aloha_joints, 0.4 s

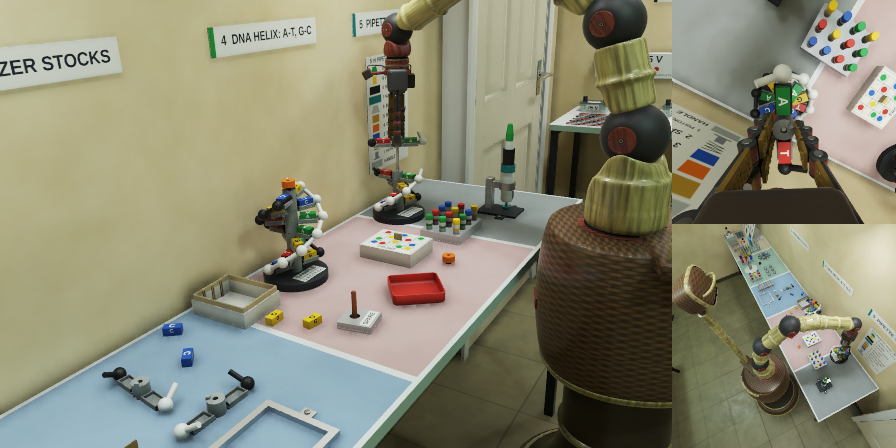R joints 34 16 24 77 1 62 135, 562 -346 240, 2 1 -100, -18 98 1, 28. Torso joints 164. Base. Camera 322 1284 603, 24 -91 -35, -97 -23 -5
[0.587, 0.286, 0.420, 1.343, 0.025, 1.078, 2.360, 0.21, 0.164, 0.000, 0.000, 0.000]

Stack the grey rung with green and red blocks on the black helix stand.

[0.587, 0.317, 0.471, 1.368, 0.026, 0.968, 2.357, 0.14, 0.164, 0.000, 0.000, 0.000]
